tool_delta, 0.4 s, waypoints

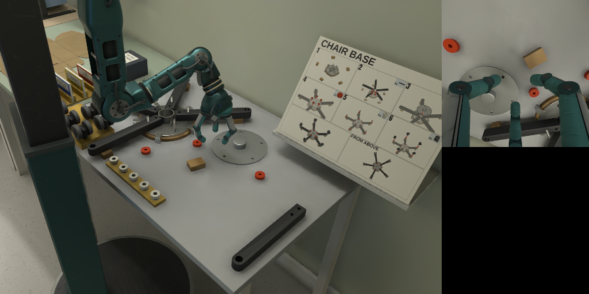R 8 758 1030, -3 100 1, -83 -3 56, 58, tips 0 -37 152, 32 19 152, -32 19 152. Base. Camera 1640, 2 61 79, 100 -4 0

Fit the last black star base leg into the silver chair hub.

R532374497502499557499t500499501i500500500m500500500
